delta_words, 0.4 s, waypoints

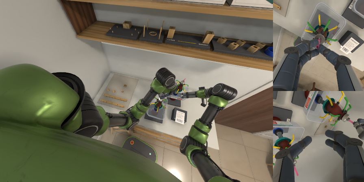R 359 592 349, -65 69 30, -75 -55 -36, 30, tips 0 -24 146, 12 23 147, -12 23 147. L 191 574 330, -10 99 4, 99 10 13, 0, tips 0 5 146, 12 -8 147, -12 -4 145. Base. Camera 920, 0 83 55, 100 0 0

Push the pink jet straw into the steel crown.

R right 0 close 1t500500500i500500500m500500500 L down 1t500493497i500511495m500503498 B500500500
